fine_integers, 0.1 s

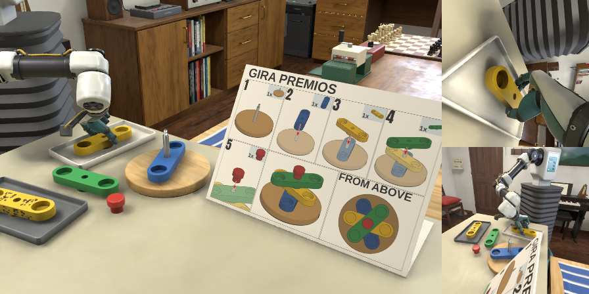R 332 -367 26, 37 37 -85, -70 71 0, 45, tips 15 17 124, 24 77 126, 6 77 126, -10 40 64, -21 39 58. Base. Camera 531 -1498 544, 8 89 -44, 100 -10 0
33180,-36659,2583,-9943,24213,2765,4531,1516,1688,12446,2366,7725,12558,614,7714,12560,-1009,3998,6444,-2108,3877,5804,0,0,0

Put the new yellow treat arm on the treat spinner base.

33234,-36671,4396,-9944,24209,2767,2963,1667,3979,11949,2273,6572,12357,579,6528,12275,-1009,3997,6155,-1991,3875,5543,3,0,1
